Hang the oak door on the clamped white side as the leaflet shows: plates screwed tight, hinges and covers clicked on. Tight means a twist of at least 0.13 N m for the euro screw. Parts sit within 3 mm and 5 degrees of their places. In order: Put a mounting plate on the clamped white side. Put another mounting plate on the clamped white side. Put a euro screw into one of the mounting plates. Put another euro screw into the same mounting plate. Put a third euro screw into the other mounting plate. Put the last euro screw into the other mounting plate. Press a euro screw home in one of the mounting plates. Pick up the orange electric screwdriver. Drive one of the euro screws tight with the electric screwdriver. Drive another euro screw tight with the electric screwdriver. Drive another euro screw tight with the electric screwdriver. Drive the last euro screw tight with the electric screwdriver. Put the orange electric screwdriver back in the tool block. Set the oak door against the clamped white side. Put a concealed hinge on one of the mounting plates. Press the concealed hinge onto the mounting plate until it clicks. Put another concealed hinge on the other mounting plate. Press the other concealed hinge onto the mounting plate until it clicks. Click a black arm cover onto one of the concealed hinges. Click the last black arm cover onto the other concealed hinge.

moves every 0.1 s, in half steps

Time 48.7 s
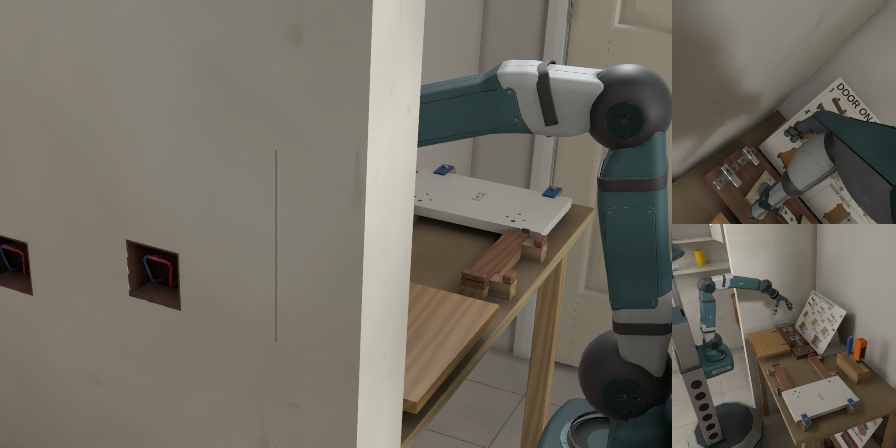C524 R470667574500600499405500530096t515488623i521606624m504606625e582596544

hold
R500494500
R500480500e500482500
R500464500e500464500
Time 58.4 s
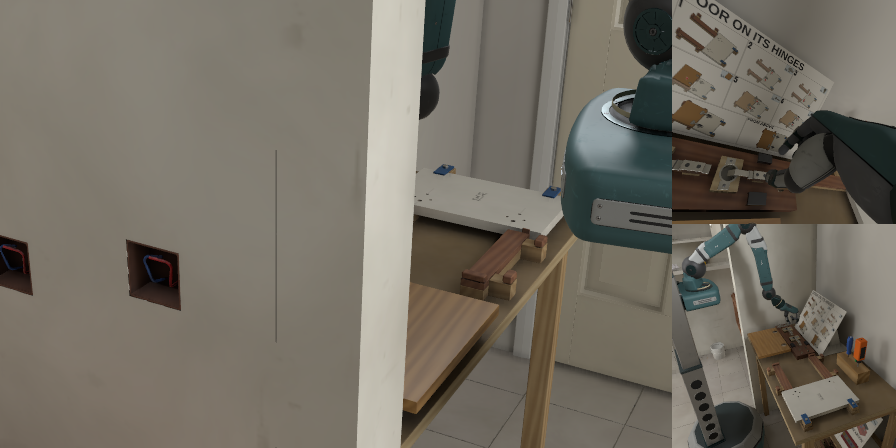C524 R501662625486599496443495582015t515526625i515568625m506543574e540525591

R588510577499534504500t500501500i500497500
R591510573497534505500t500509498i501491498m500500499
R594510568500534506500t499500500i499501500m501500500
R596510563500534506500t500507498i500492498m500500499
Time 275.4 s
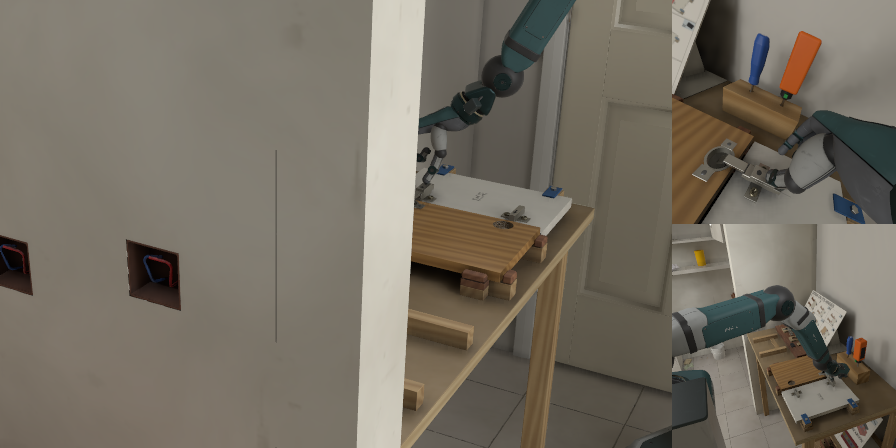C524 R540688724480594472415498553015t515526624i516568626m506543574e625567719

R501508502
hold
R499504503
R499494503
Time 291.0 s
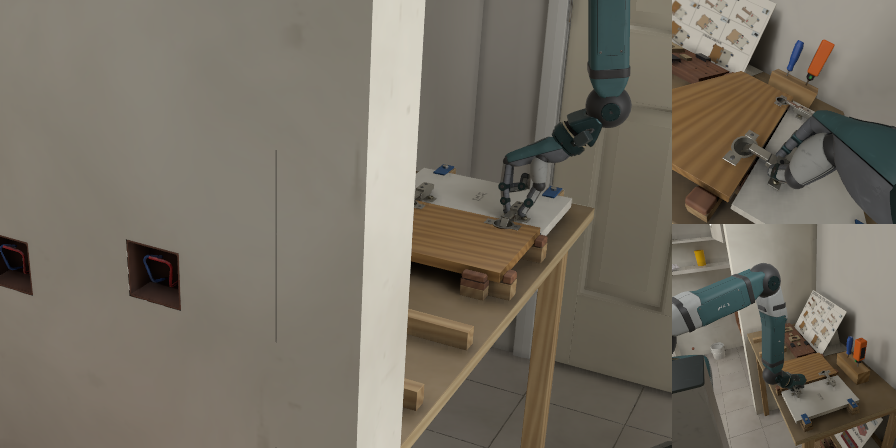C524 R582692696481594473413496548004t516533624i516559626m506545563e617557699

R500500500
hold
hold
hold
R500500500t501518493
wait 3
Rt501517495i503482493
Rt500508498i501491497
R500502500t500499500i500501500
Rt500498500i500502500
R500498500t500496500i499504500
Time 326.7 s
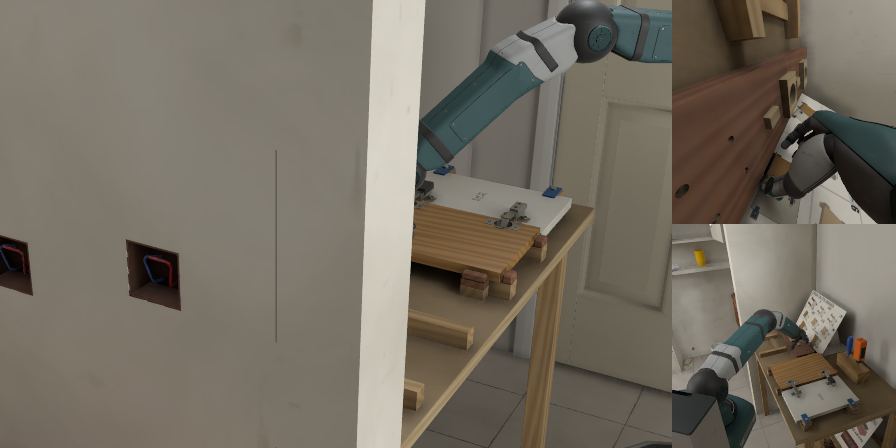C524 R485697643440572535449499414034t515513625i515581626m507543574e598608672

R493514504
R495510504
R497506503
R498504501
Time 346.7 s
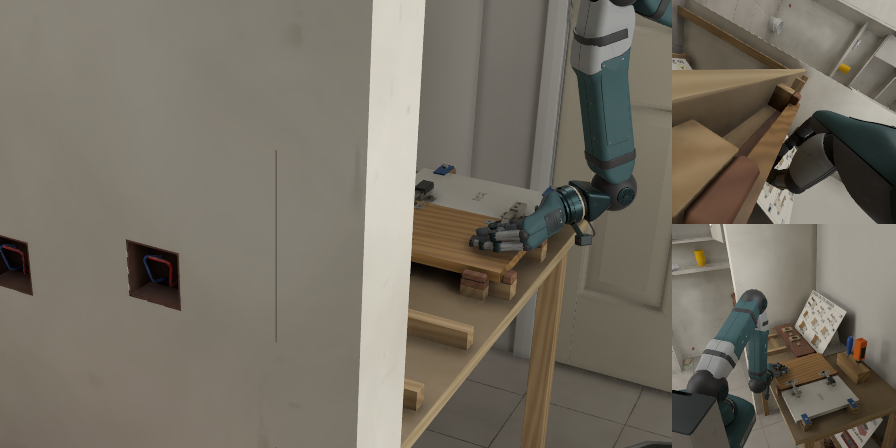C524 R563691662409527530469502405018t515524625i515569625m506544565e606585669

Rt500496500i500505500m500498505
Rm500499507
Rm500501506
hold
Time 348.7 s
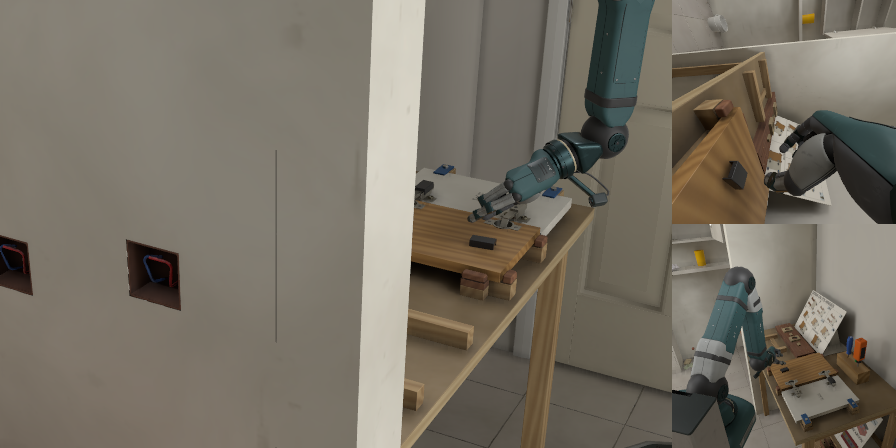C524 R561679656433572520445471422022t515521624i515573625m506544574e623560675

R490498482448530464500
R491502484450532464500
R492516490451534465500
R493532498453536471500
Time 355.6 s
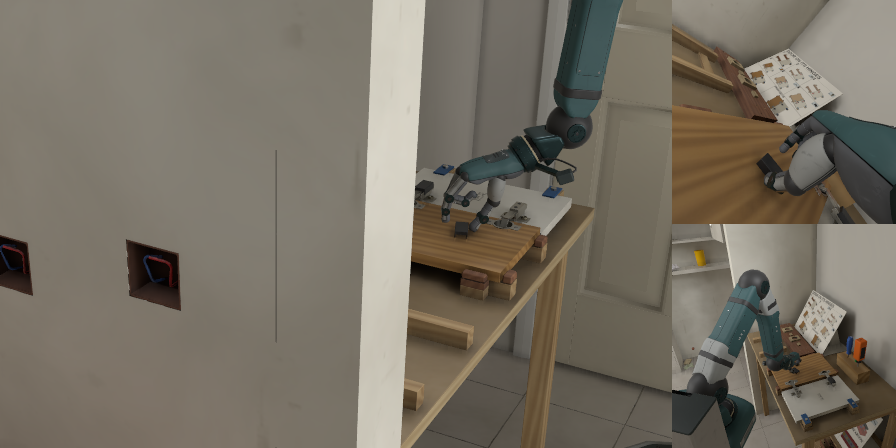C524 R556688674466594495407466486022t515521624i515573625m506544574e617562687

R511468503487510498500
R509460510475520493500
R509468520473526481500
R509482529476528470500
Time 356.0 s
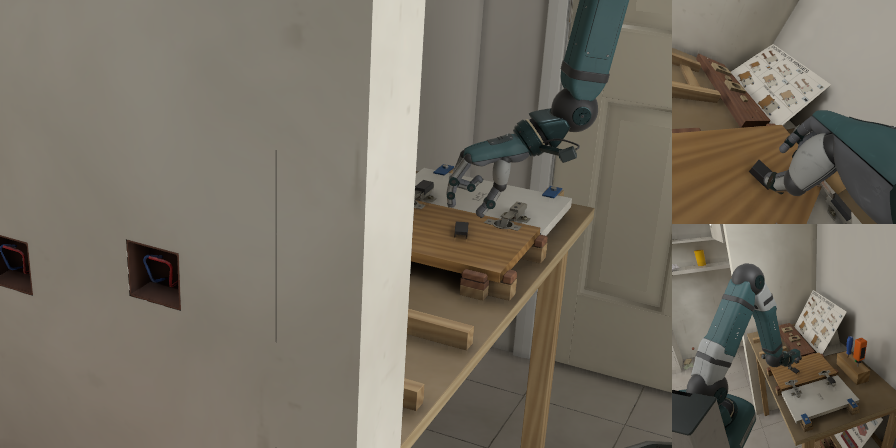C524 R558682675471595485404471502022t515521624i515573625m506544574e624556689

R509492535477530463500
R509496535482530464500
R507498527487522473500
R503500516493512484500
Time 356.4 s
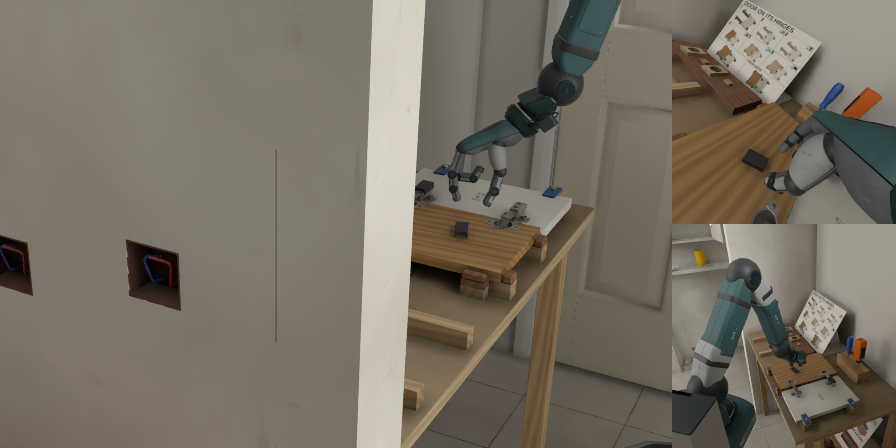C524 R561681681490597476403496524022t515521624i515573625m506544574e630551692

R501500508
hold
R501500502500500500500
R501500502
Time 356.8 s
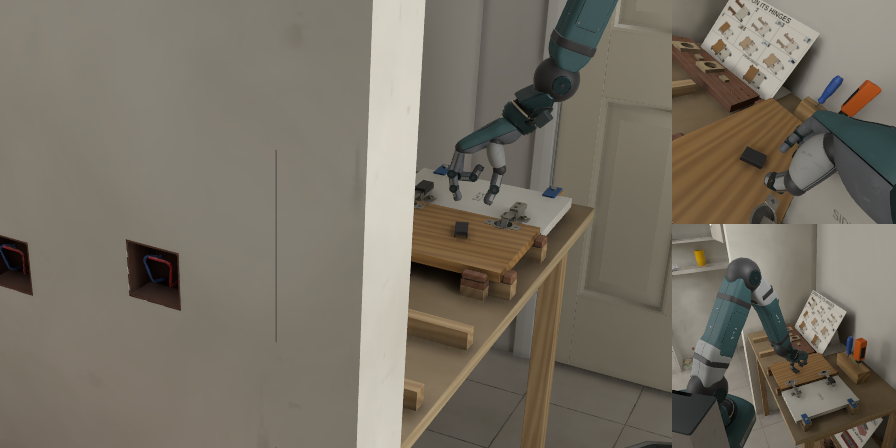C524 R561681682493597475404500527022t515521624i515573625m506544574e630551693

hold
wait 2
R484514484496500501500t500503500i500498500
R471528469492502502500t501508499i501493499m500500499
R473534469t500503500i500497500m500500501
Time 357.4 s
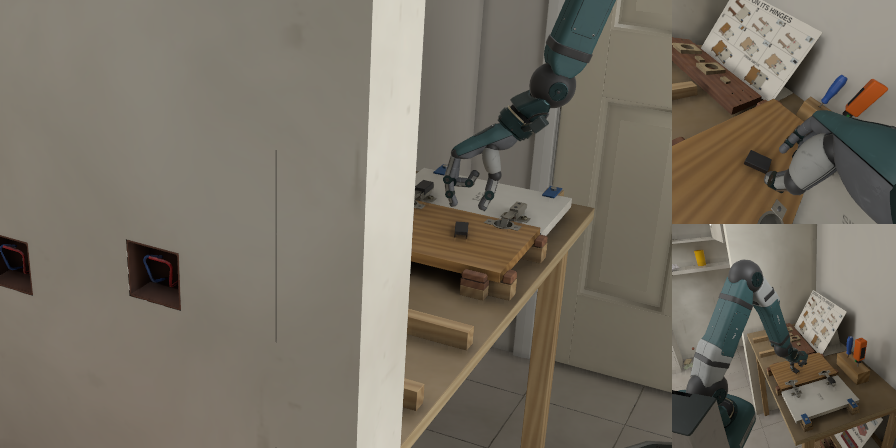C524 R558684679492596473404500527018t515524624i516571625m506544574e626554692

R486532477496500501500t500507499i500493499m500500498
R495526485498498501500t499498500i499501500m500500501
R497520490
R498516492
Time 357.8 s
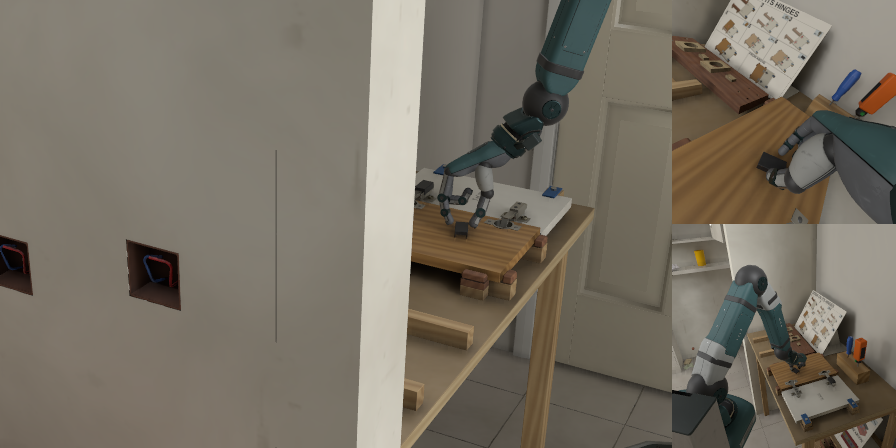C524 R556689675492596471404500526015t515526624i515568625m506543574e621558690

R501510496
R501506497
hold
hold
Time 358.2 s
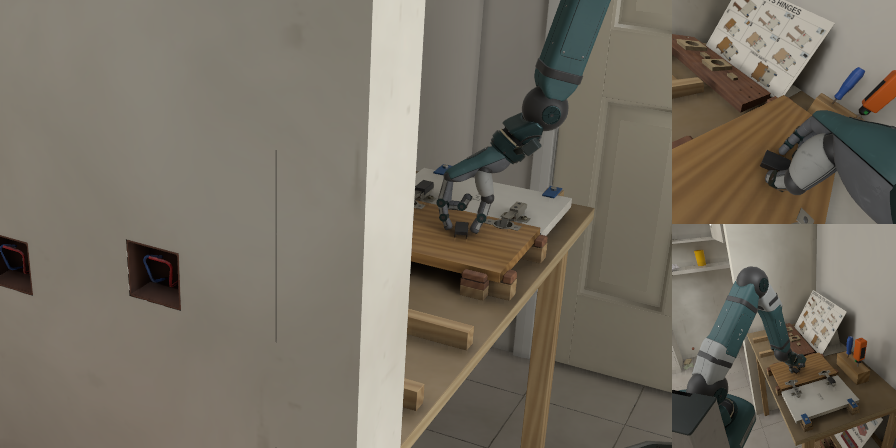C524 R556691675492595471403500526017t515524624i515569625m506544574e620560689

hold
Rt500504500i500496500
hold
Rt500504500
Rt500504500i500496500
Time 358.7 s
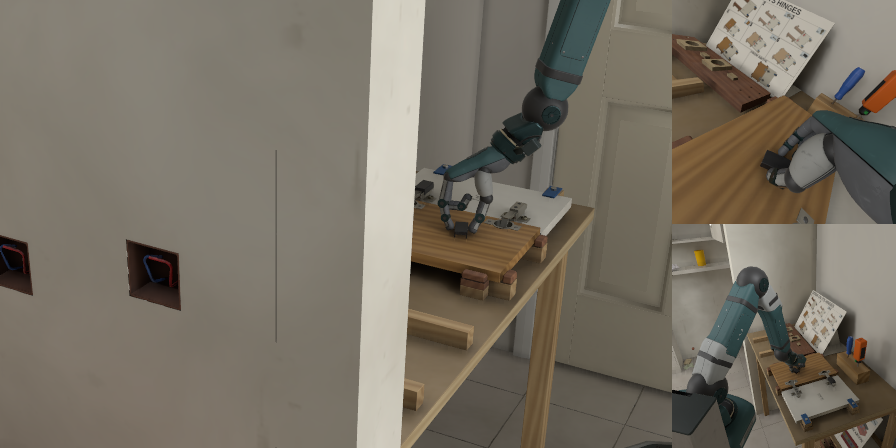C524 R556691675492595471403500526012t515528624i515566625m506543574e620560689

Ri500496500
Rt500503500i500496500
Ri501497499
Rt501512497i502489497m500500497
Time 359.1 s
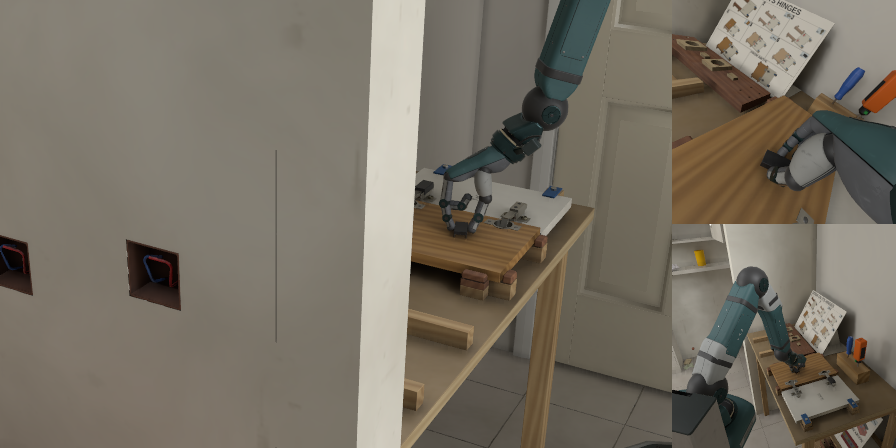C524 R556691675492595471403500526009t515529624i515564625m506543574e620559689

Rt502520493i503482493
Rt502521493i503481493m500500497
Rt502521492i503479492m500500497
Rt502521493m500500497
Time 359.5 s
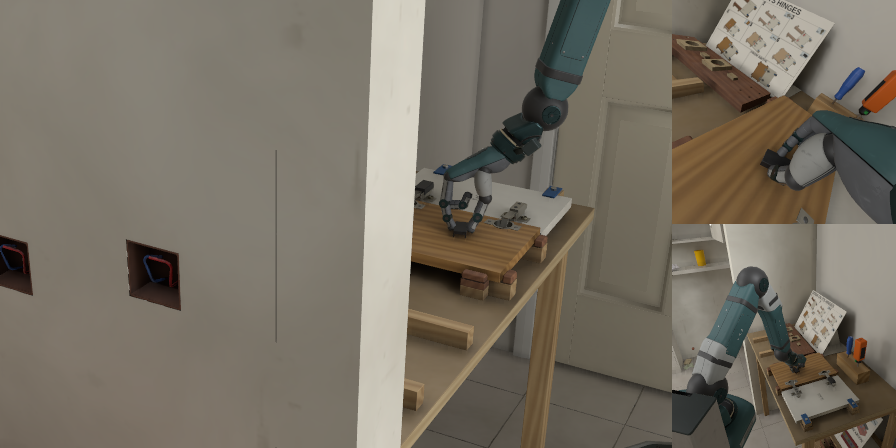C524 R556691675492595471403500526007t515531624i516563625m506544571e620560689

Rm500500497
Rm500500497
R500498500
R500496500m500500497
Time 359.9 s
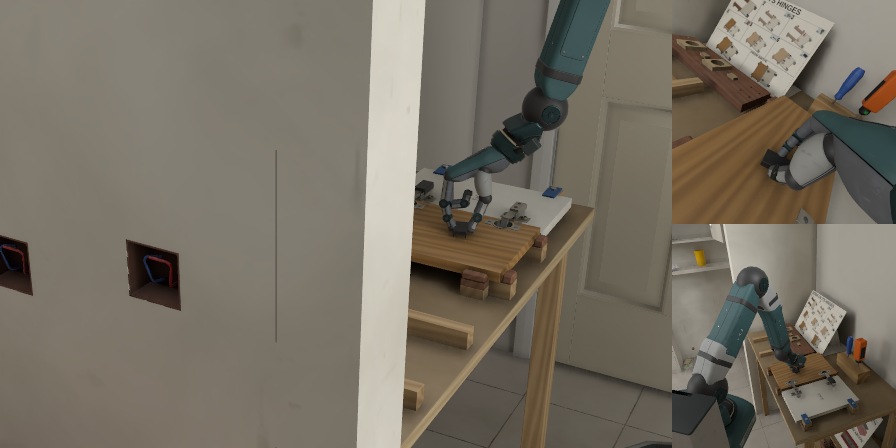C524 R556691675492595471403500526007t515531624i515562625m507544567e620559689

R500494500
R500490500m500500497
R500486500
R500482500
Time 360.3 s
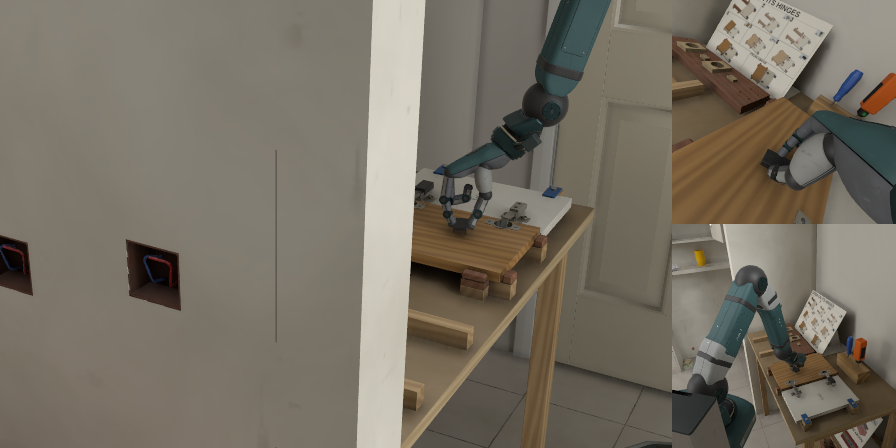C524 R556689675492595471403500526007t515531624i515562625m507544565e621558689

R500484500m500501498
hold
hold
hold
R500496500
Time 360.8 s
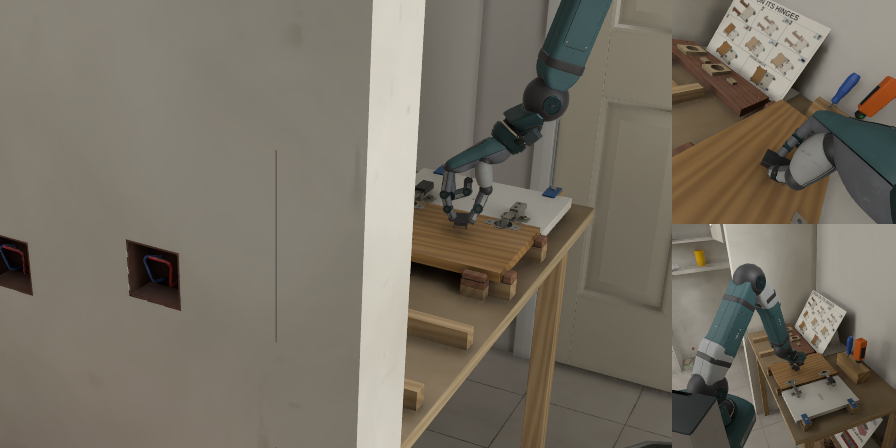C524 R556687675492595471403500526007t515531624i515562625m507545562e623557689

R500484500e500484500
R500466500e500466500
R500452500e502454499
R500446500e506450500
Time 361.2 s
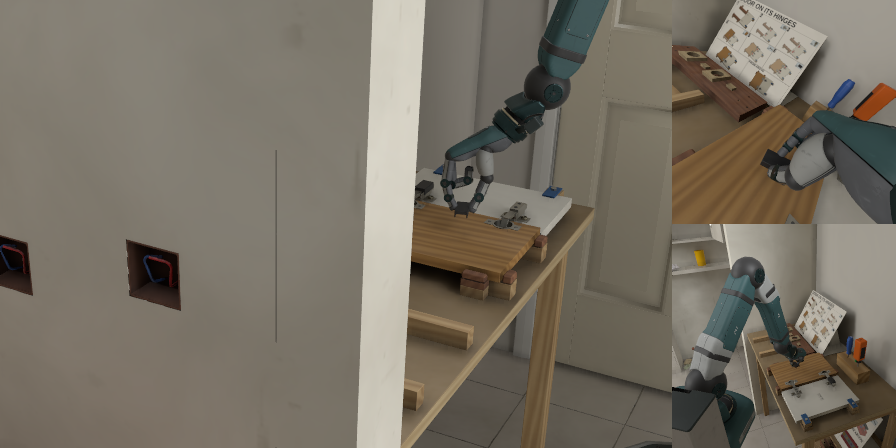C524 R556680675492595471403500526007t515531624i515562625m507545562e624550690

R500450500e504452501
R500456500e502456499
R500460500e500460500
R500462500e497462499
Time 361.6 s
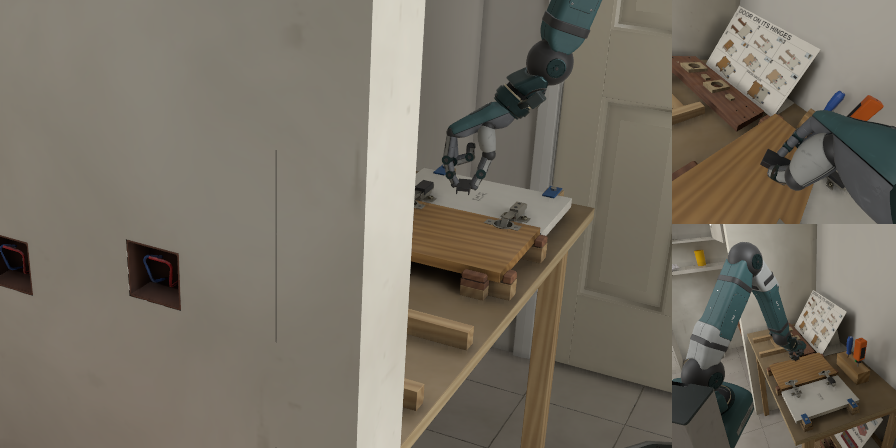C524 R556670675492595471403500526007t515531624i515562625m507545562e624541690

R500474500e489468499
R500488500e489484499
hold
hold
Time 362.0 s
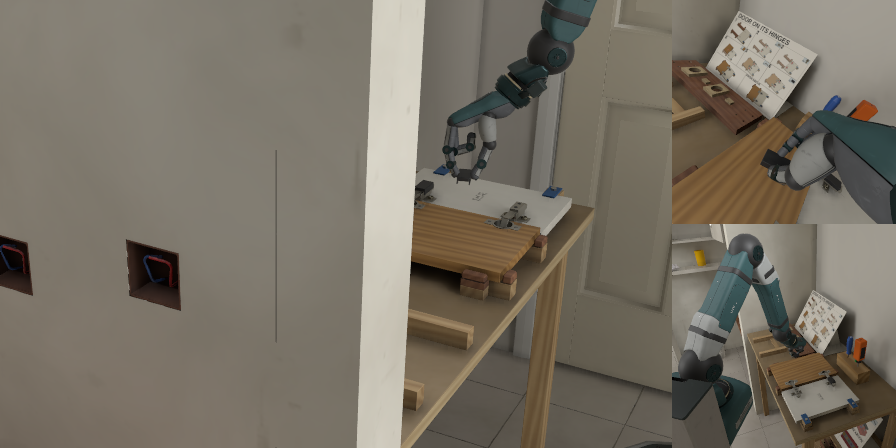C524 R556667675492595471403500526007t515531624i515562625m507545562e623537689

hold
hold
R526516521498506501500
R552530544498512501500
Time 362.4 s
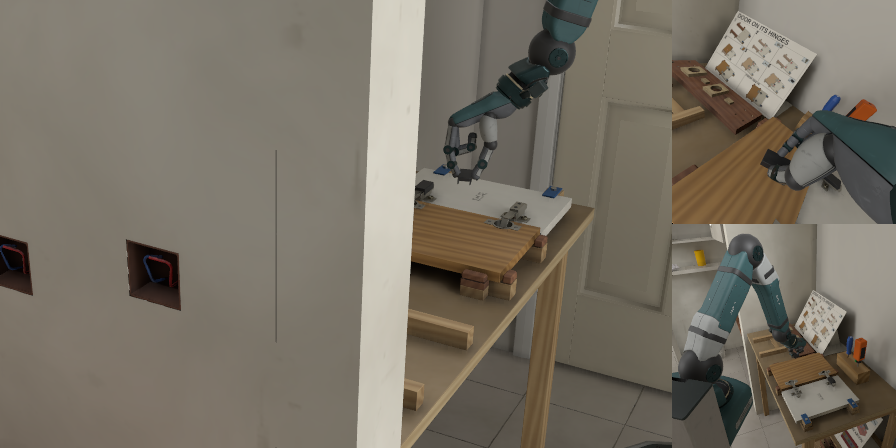C524 R558668676492595471404500528007t515531624i515562625m507545562e623537690

R562536555498516501500
R562538555498516501500
R562538554498518501500
R562538554498518501500
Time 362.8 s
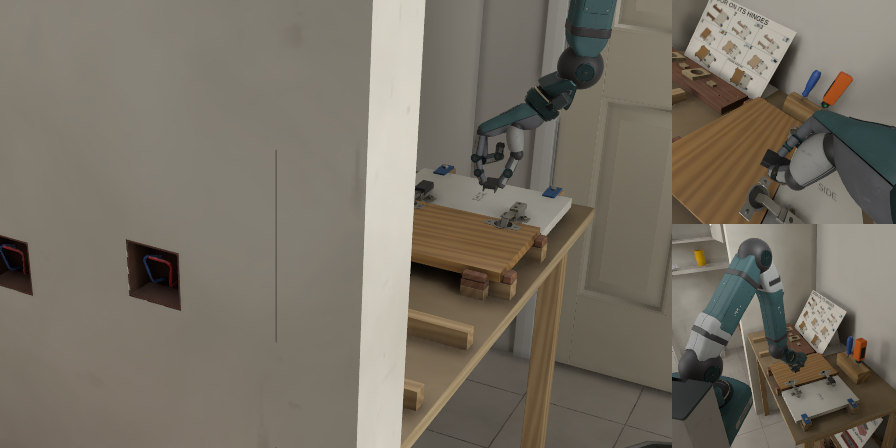C524 R571676688488595470408500539007t515531624i515562625m507545562e619540695

R562538555498520501500
R560538554498520501500
R545532540498514501500
R527526525500508500500
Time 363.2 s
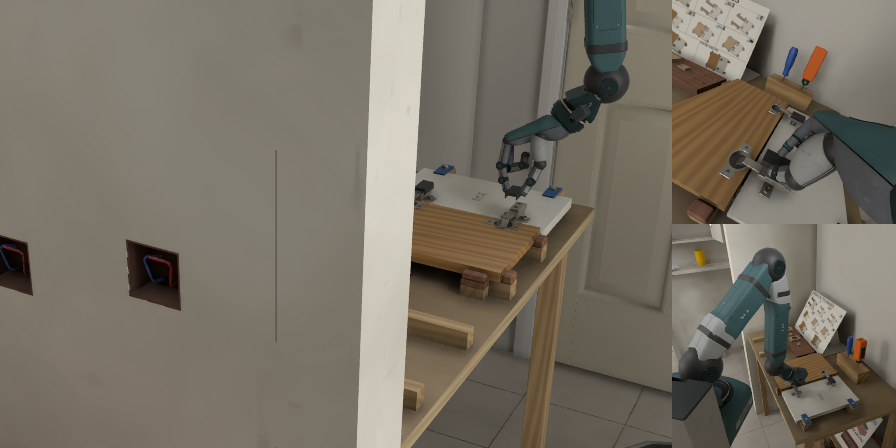C524 R582684698483594470414500550007t515531624i515562625m507545562e613547702

R513520513500504500500
R504516505
hold
hold
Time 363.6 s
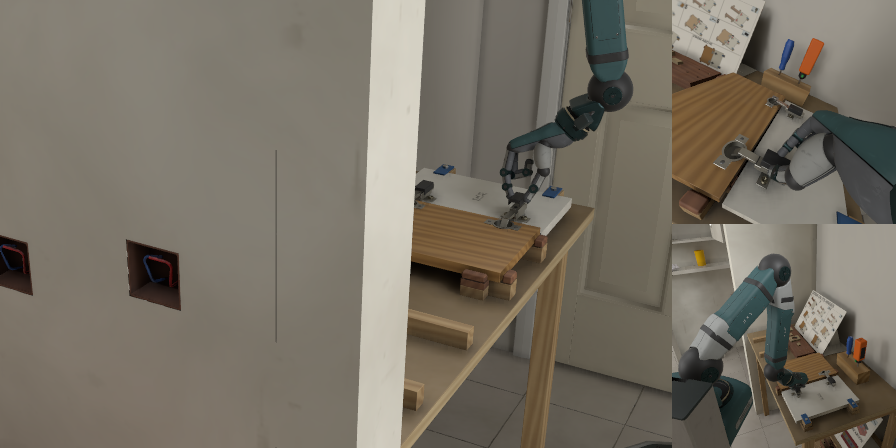C524 R584687699482594471414500552007t515531624i515562625m507545562e610551704

R501500502
hold
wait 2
R500500500
R500502500502498499500
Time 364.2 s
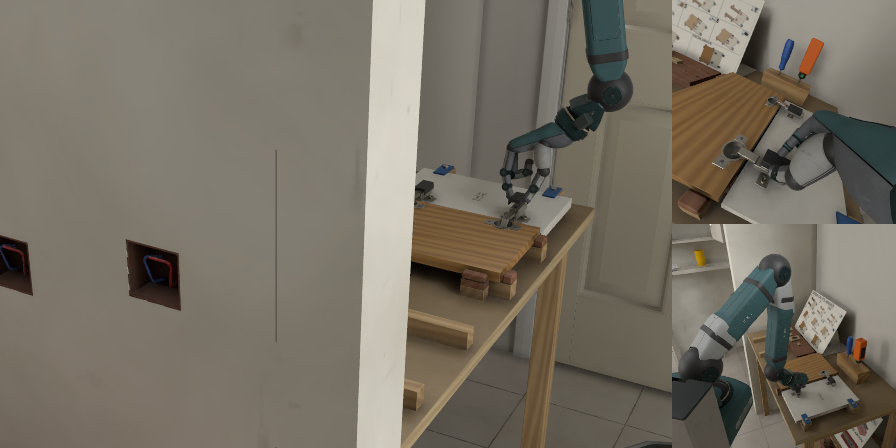C524 R584687699482594471414500552007t515531624i515562625m507545562e610551704

R500504500
R500506500
R500508500
R500508500
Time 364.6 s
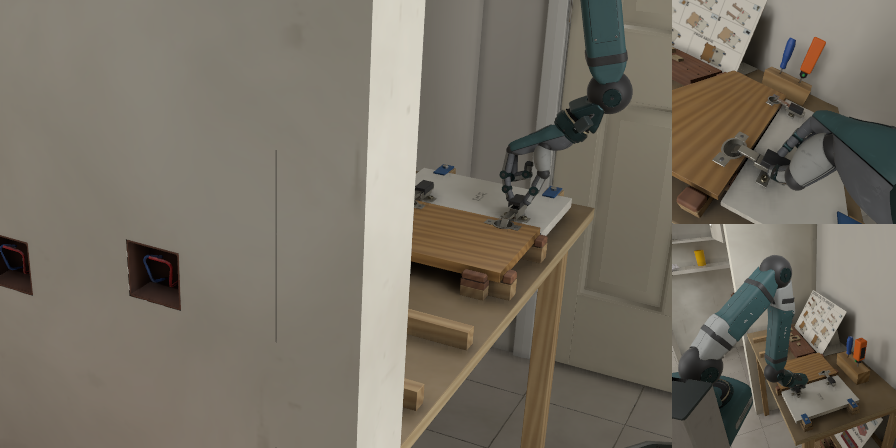C524 R584688699483594471414500551007t515531624i515562625m507545562e609552704

R500508500
R500508500
R500510500
R500510500
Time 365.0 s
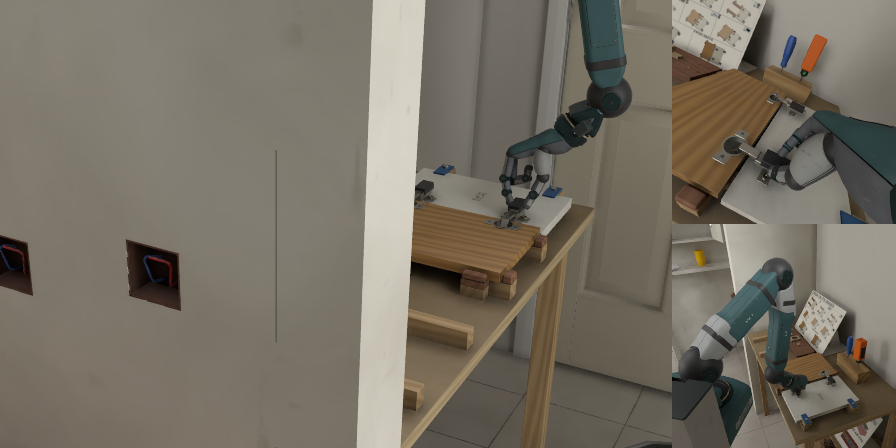C524 R584690699483594471414500551007t515531624i515562625m507545562e608554704

hold
hold
R500508500
R500514500
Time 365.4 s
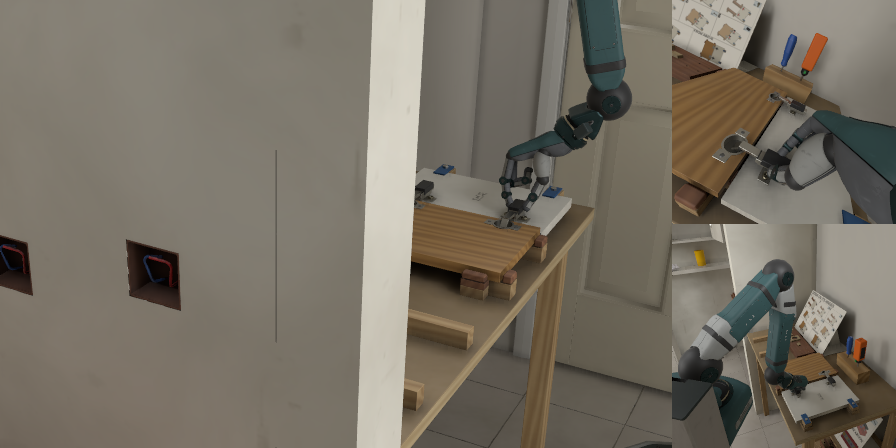C524 R584691699483594471414500551007t516531624i515562625m507545562e607555704

R500516500
R500520500
R500522500
R500520500
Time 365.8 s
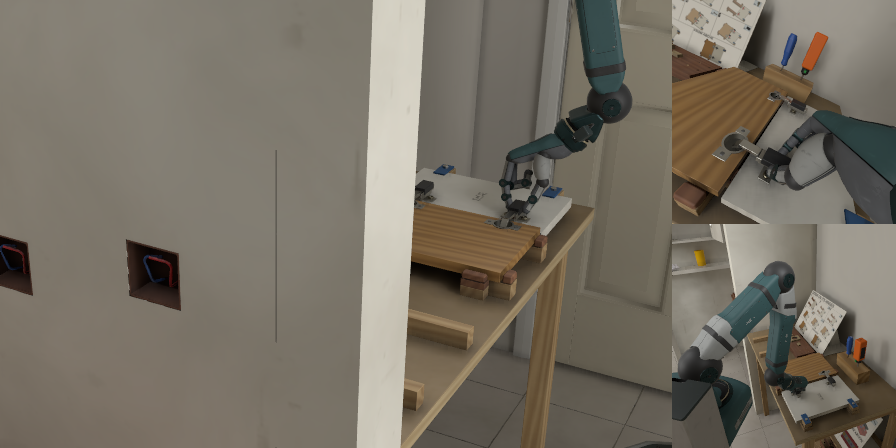C524 R584692699482594471414499551007t516531624i515562624m507545562e606557704

R500518500
hold
R500508500
R500502500
R500498500
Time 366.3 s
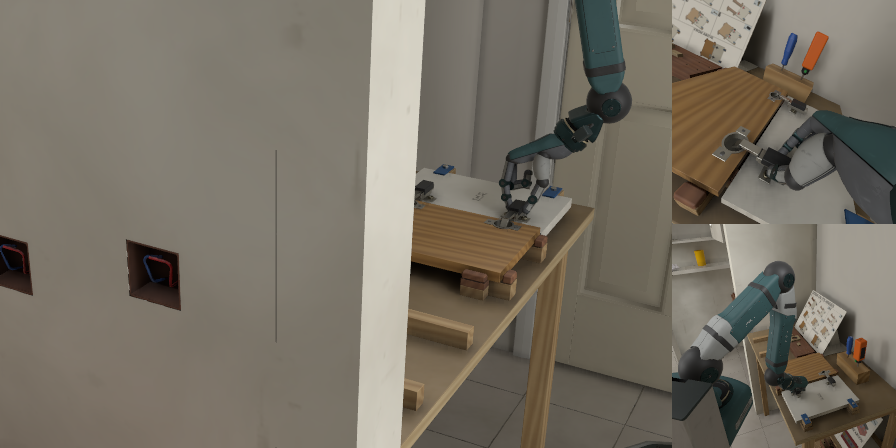C524 R584692699483594471414500551007t516531624i515562625m507545562e606556704

R501496502
hold
hold
Rt501516495i502485495
R500496500t500506499i501495499
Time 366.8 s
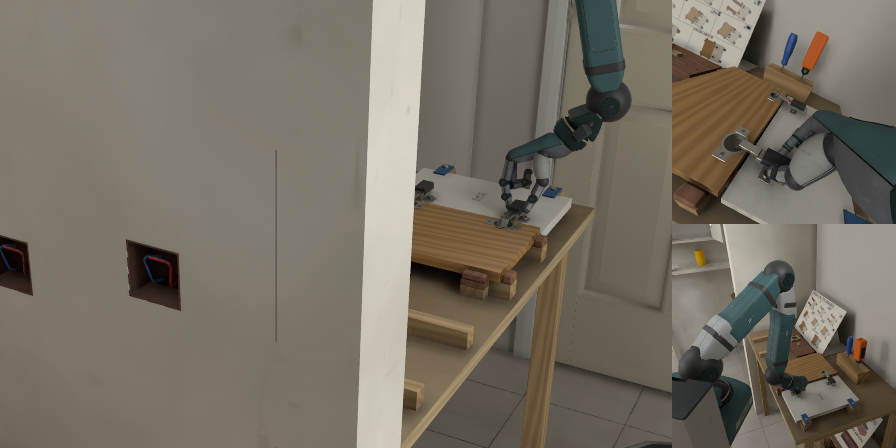C524 R584692699483594471414500551008t516531624i515562625m507545562e607556704

Rt500499500i500501500
R500494500t500497500i500503500
R500486500t500495500i500505500
R501476502t500487499i500514500m500499505
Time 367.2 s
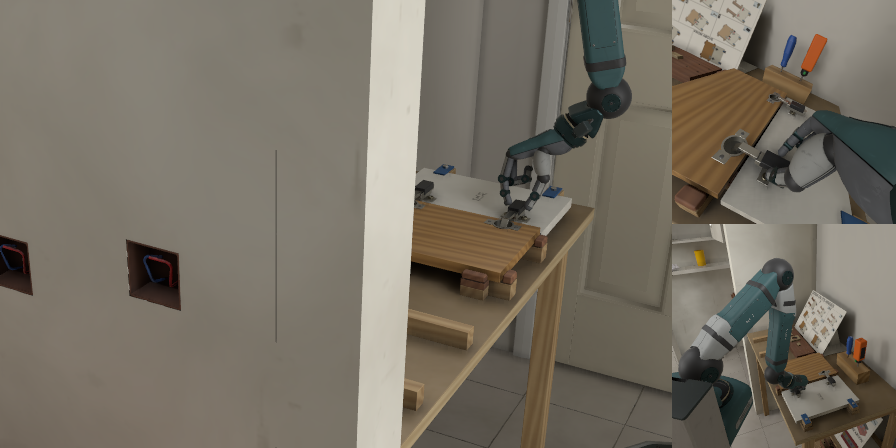C524 R584690699483594471414500551013t516527625i515565625m507545562e608554704

R497452511499504498500i500511500m500499506
R491434524499508498500t500493500i500507500m500500506
R485434545500512500500m500500506
R478444562500516500500m500500506
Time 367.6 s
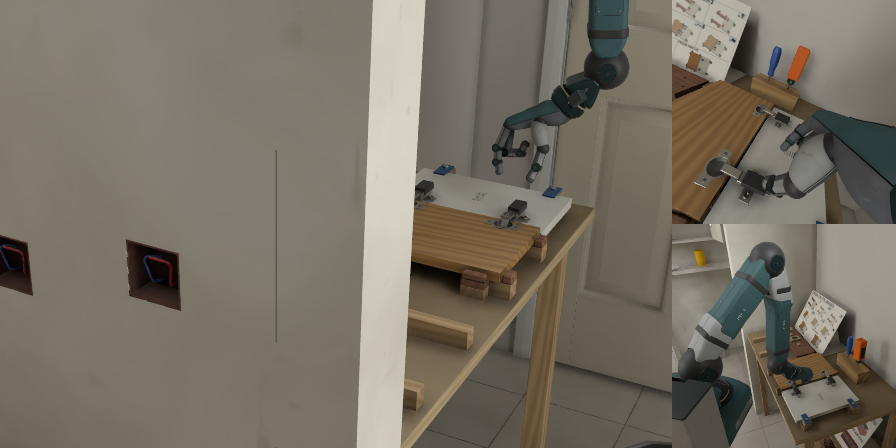C524 R581677706481594472418500557028t515517624i515576625m507544570e618542706

R475452571500518500500
R475454573500518500500
R481460565500516500500
R486468553500512500500
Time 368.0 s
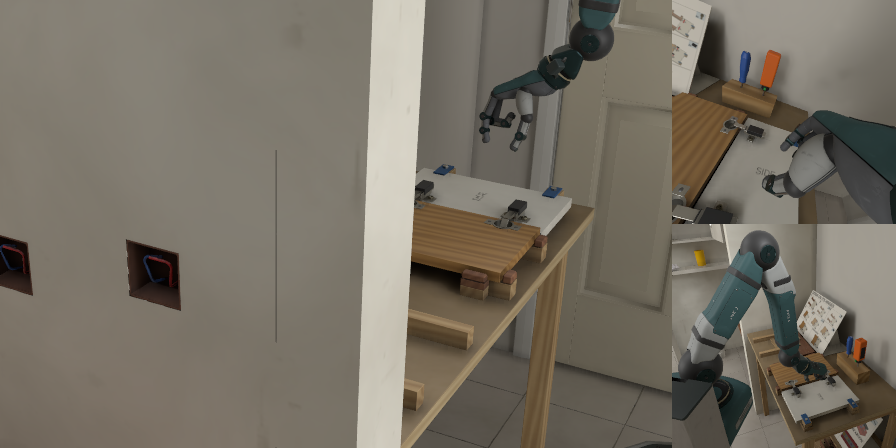C524 R577669718478594474425501566028t515517625i515576625m507544574e628534711

R488478540502508499500
R492486526502504499500
R496492514
hold
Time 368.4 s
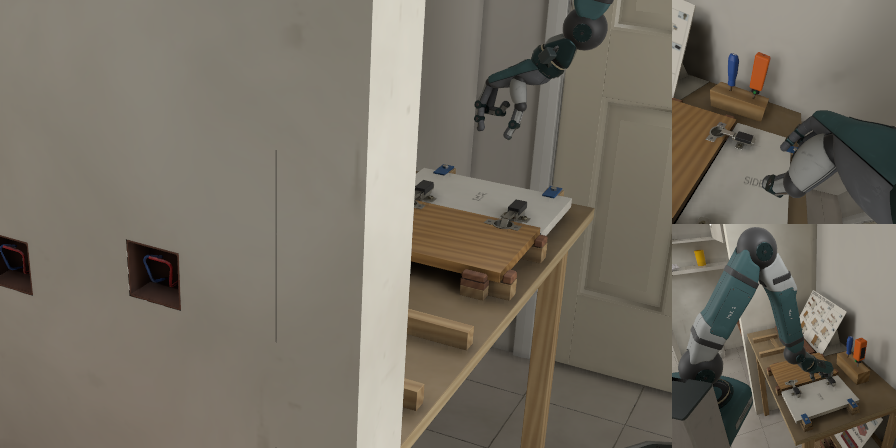C524 R574665724478594476427501569028t515517625i515576625m507544574e632532712

hold
hold
hold
hold
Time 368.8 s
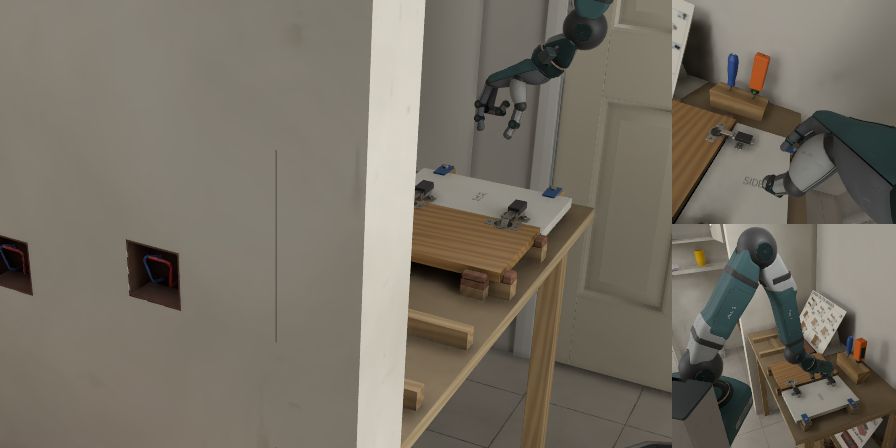C524 R575665724478594476427500568028t515517625i515576625m507544574e632532712

hold
hold
hold
hold
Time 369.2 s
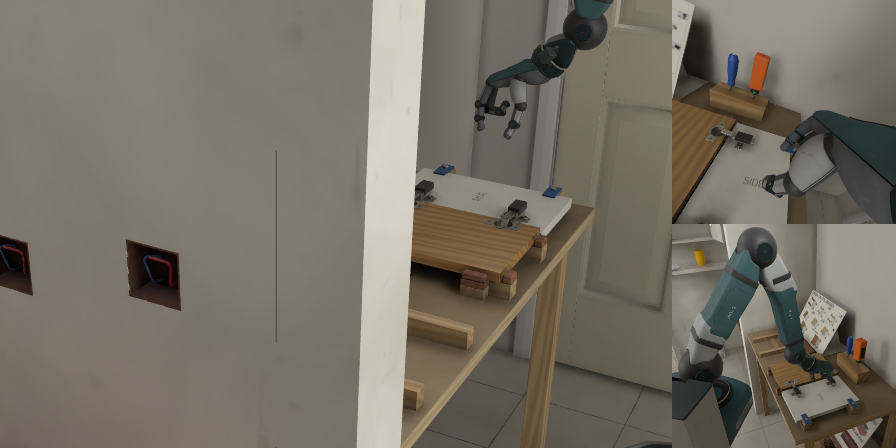C524 R575665724478594476427500568028t515517625i515576625m507544574e632532712

done
